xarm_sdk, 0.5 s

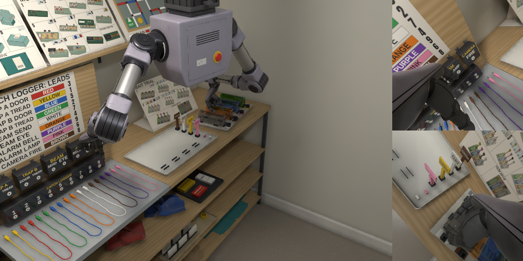R 271 -431 135, -49 -27 -83, 76 34 -56, 22, tips 15 21 124, 23 72 125, 5 44 74, -11 40 66, -27 38 59. L 246 377 204, 0 0 -100, -100 0 0, 96, tips 15 12 123, 26 -105 124, 5 -106 125, -16 -106 122, -40 -102 103. Base. Camera -1064 967 1060, 65 -59 -49, -68 -73 -2
right.set_servo_cartesian([270.9, -431.2, 134.9, -146.2, 1.9, 115.6])
right.set_gripper_position(191)
right.move_thumb(15.0, 21.2, 124.4)
right.move_index(22.7, 72.1, 125.5)
right.move_middle(5.0, 43.5, 73.8)
right.move_ring(-11.3, 40.4, 66.3)
right.move_little(-27.1, 37.9, 59.2)
left.set_servo_cartesian([245.6, 376.7, 204.1, 180.0, -0.1, -90.0])
left.set_gripper_position(850)
left.move_thumb(15.0, 12.0, 123.1)
left.move_index(25.9, -105.4, 124.4)
left.move_middle(5.0, -106.2, 125.3)
left.move_ring(-16.1, -106.3, 121.7)
left.move_little(-39.7, -102.0, 103.2)
base.move(0.0, 0.0, 0.0)

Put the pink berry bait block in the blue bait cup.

right.set_servo_cartesian([262.6, -378.4, 128.7, -168.0, 0.3, 148.0])
right.set_gripper_position(187)
right.move_thumb(15.1, 21.4, 124.4)
right.move_index(23.2, 71.4, 125.5)
right.move_middle(5.0, 43.5, 73.9)
right.move_ring(-11.4, 40.4, 66.3)
right.move_little(-27.2, 38.0, 58.8)
left.set_servo_cartesian([245.6, 376.8, 204.1, 180.0, 0.0, -90.0])
